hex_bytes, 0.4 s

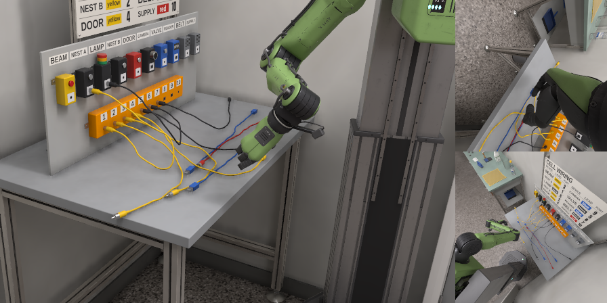R 93 560 1260, -18 64 75, -69 46 -56, 11, tips 17 28 106, 17 65 108, 7 43 74, -10 40 66. Base. Camera 676, 2 40 92, 100 -6 0

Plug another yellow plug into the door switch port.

7EB5C5C3B9D795AC0CE36800800800800800800800800800800800800800800800
